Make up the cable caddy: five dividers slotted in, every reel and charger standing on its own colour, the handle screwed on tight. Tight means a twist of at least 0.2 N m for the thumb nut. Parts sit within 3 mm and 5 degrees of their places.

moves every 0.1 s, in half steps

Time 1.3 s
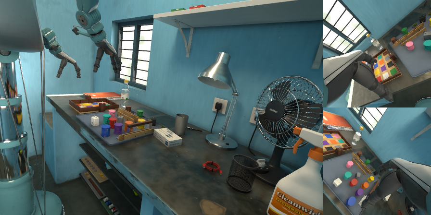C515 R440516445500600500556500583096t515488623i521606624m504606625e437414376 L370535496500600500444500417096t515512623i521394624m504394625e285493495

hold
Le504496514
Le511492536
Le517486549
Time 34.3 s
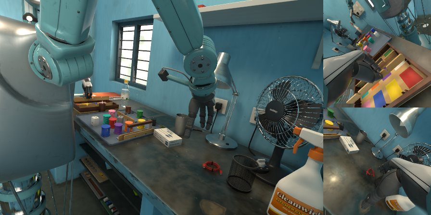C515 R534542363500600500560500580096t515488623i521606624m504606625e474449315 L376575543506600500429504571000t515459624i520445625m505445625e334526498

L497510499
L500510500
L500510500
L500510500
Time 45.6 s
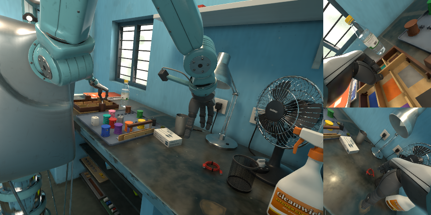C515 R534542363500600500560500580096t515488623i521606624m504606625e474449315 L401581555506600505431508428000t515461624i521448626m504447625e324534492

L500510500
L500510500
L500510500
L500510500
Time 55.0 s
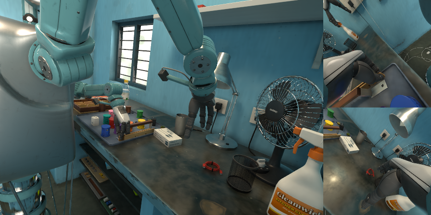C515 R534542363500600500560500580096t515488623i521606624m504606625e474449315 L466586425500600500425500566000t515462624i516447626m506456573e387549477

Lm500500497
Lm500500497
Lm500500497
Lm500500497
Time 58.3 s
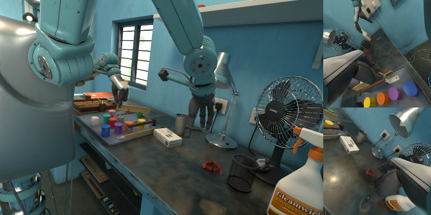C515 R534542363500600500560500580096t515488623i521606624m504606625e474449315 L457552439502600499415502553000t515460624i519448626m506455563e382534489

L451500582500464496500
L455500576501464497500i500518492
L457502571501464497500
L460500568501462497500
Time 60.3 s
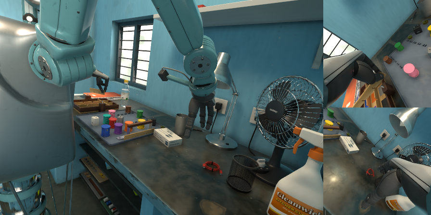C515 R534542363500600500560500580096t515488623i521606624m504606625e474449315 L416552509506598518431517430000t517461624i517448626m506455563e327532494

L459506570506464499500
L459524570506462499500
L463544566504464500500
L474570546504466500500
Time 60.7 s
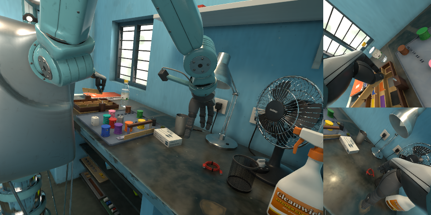C515 R534542363500600500560500580096t515488623i521606624m504606625e474449315 L407557524501598522452520414000t516461624i517448626m506455563e323533492

L485588526504470500500e508534488
L493586509504478500500e508532488
L499566503503488501500
L501538497
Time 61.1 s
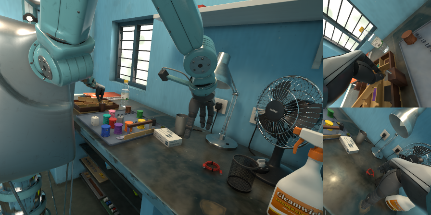C515 R534542363500600500560500580096t515488623i521606624m504606625e474449315 L405574528497597524467522408000t516461624i517448626m506455563e324539490

hold
hold
hold
L500488500
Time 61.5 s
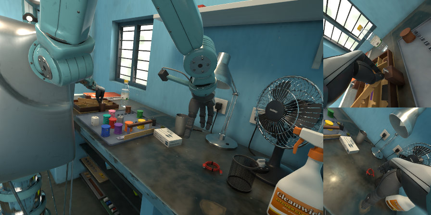C515 R534542363500600500560500580096t515488623i521606624m504606625e474449315 L405575527497597524467522408000t516461624i517448626m506455563e325540490

L500478500
L500472500
L500472500
L501482502501504502500
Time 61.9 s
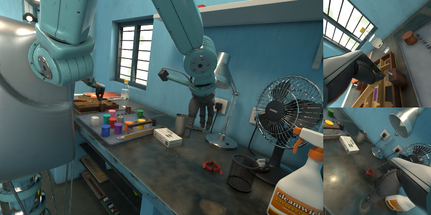C515 R534542363500600500560500580096t515488623i521606624m504606625e474449315 L405570527497597524467522408000t516461624i517448626m506455563e325539491

L501494502501508502500
L501500502500514504500
L499500503498520505500
L499502503496528506500
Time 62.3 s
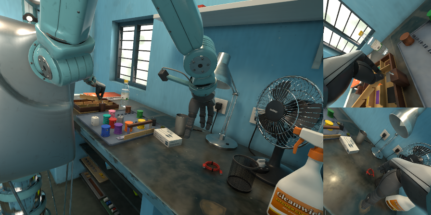C515 R534542363500600500560500580096t515488623i521606624m504606625e474449315 L405569528497597524457521412000t516461624i517448626m506455563e323537491

L501504502495532509500
L502508504495532509500
L502512504497532508500
L501516502497530508500t501482493
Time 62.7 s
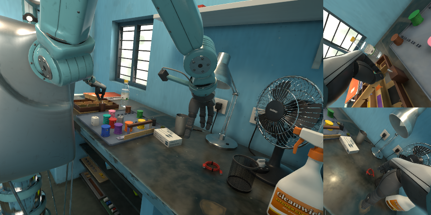C515 R534542363500600500560500580096t515488623i521606624m504606625e474449315 L405571528496597522437515424000t516461624i517448626m506455563e319533490

L501516502496526506500
L501514502497518503500
L501510502499512503500
hold
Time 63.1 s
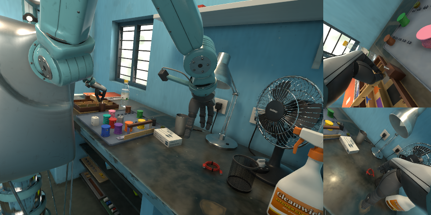C515 R534542363500600500560500580096t515488623i521606624m504606625e474449315 L405574529496598521426511434000t516461624i517448626m506455563e317532490

hold
hold
L499502498502496499500
L499508498504492500500
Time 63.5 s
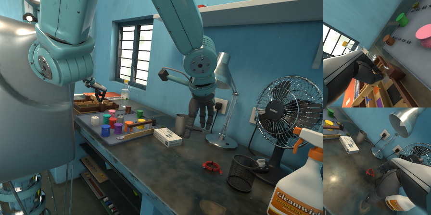C515 R534542363500600500560500580096t515488623i521606624m504606625e474449315 L405574529496598521426511433000t515461624i517448626m506455563e317532490

L499512498505488502500
hold
L499504498
L500504500
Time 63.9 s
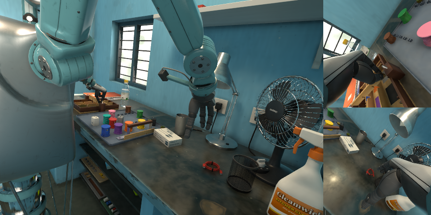C515 R534542363500600500560500580096t515488623i521606624m504606625e474449315 L405576528494597523430512430000t515461624i517448626m506455563e318534490

L500508500
L500510500
L500510500
L500510500
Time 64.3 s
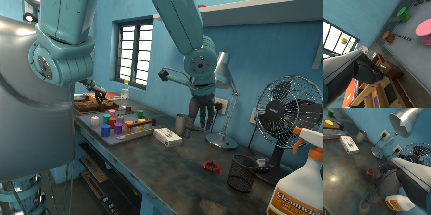C515 R534542363500600500560500580096t515488623i521606624m504606625e474449315 L405578528493597523430512430000t515461624i517448626m506455563e318535489

L500510500
L500510500
L500512500
L500512500
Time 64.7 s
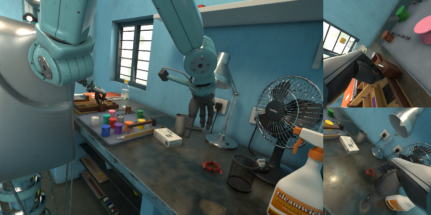C515 R534542363500600500560500580096t515488623i521606624m504606625e474449315 L405580528493597523430512430000t515461624i517448626m506455563e318536489

L500510500
L500510500
L500512500
L500514500500500500500
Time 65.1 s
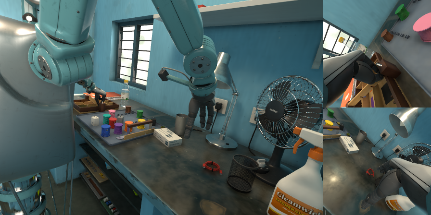C515 R534542363500600500560500580096t515488623i521606624m504606625e474449315 L405581529493597524430512430000t515461624i516448626m506455563e318536489

L501516497
L503514497
L502514495
hold
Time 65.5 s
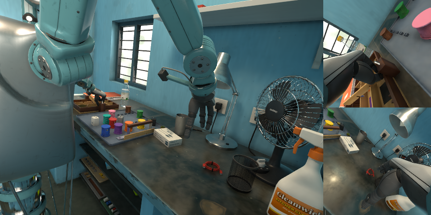C515 R534542363500600500560500580096t515488623i521606624m504606625e474449315 L405584529493597524430513430000t515461624i516447626m506455563e318537488

L502498499500500500500
hold
L502496499
L502498499
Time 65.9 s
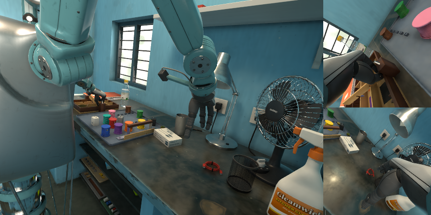C515 R534542363500600500560500580096t515488623i521606624m504606625e474449315 L404583529493597524430513430000t515460624i516447626m506455563e318537488

hold
L502498499
L502492499
L502488499
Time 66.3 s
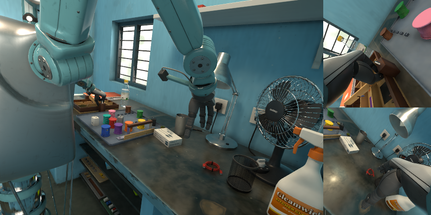C515 R534542363500600500560500580096t515488623i521606624m504606625e474449315 L404583529493597524430513430000t515461624i516447626m506455563e318537488

L504486498
L504488498
L504488498
L501488497
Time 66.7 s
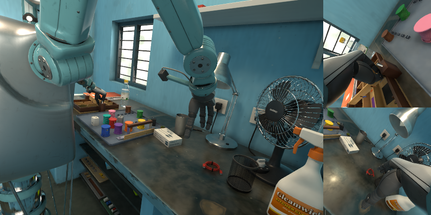C515 R534542363500600500560500580096t515488623i521606624m504606625e474449315 L405580529493597524430513430000t515460624i517448626m506455563e318536489

L503490497
L502492499497500499500
L500494500497500497500
L498498501493500494500
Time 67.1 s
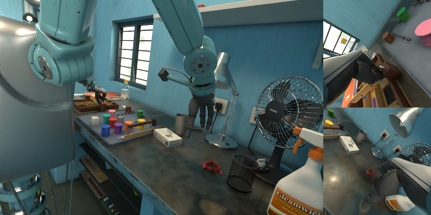C515 R534542363500600500560500580096t515488623i521606624m504606625e474449315 L406578528494597523430513430000t515460624i517447626m506455563e318536489

L498500501489500490500
L497502503488500488500
L497502503488500488500
L498500501492500491500
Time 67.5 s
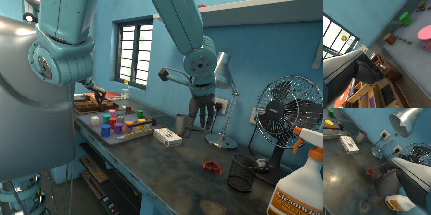C515 R534542363500600500560500580096t515488623i521606624m504606625e474449315 L405579528502599515431512429000t515460624i517447626m506455563e316534488

hold
hold
L502500499503500503500
L502498499504500505500
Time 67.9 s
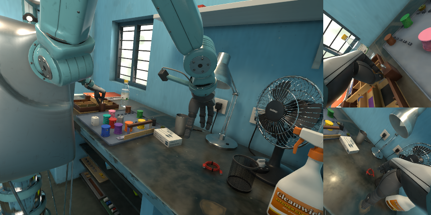C515 R534542363500600500560500580096t515488623i521606624m504606625e474449315 L405579529504599514431513428000t515460624i517447626m506455563e315534488

L503498497505500507500
L501498497507498506500
L502500499504496505500
L502500499501494502500
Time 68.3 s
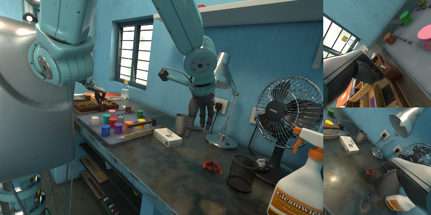C515 R534542363500600500560500580096t515488623i521606624m504606625e474449315 L405578528499598518432513428000t515460624i517447626m506455563e317535489

L502500499500494500500
L500500500499494498500
hold
hold
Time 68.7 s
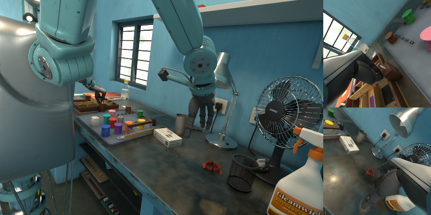C515 R534542363500600500560500580096t515488623i521606624m504606625e474449315 L405578528499598517435513425000t514460624i517447626m506455563e317536489

hold
L500502500t504483494
L499504503497502499500
L499506503497504497500
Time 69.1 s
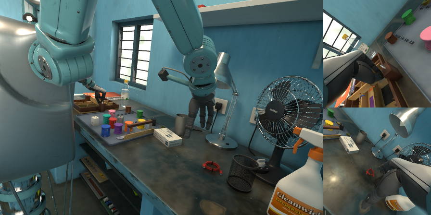C515 R534542363500600500560500580096t515488623i521606624m504606625e474449315 L405579529500599516434512426000t515460624i517447626m506455563e317535489

L498510501497504497500
L498510501497504497500
L498510501
L500506500499502498500
